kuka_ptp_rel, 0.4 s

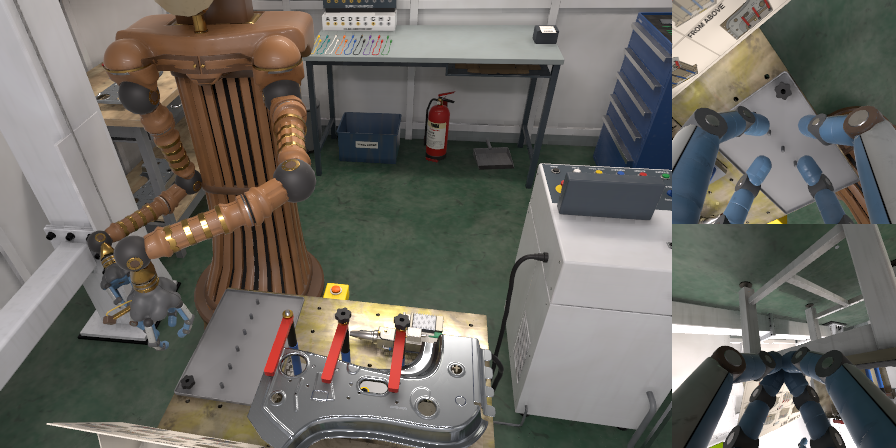R joints 12 -22 20 112 61 -79 -116, 467 -280 -6, 58 58 -58, -7 74 67, 6, tips 0 -14 178, 11 -2 179, 1 11 179, -10 -1 179. L joints 20 85 -95 80 86 -84 156, 752 23 245, -1 0 -100, 10 -99 -1, 49, tips 0 34 179, 35 0 179, 0 -34 178, -35 0 179. Torso joints 241. Base. Camera 1513 615 1233, -78 -12 -62, -12 99 -5

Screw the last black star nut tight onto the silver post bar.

R: GRIP(0.0)
L: PTP_REL {A1 -2.24, A2 -7.17, A3 -4.91, A4 -5.94, A5 -5.16, A6 6.97, A7 -1.96}
L: GRIP(49.2)
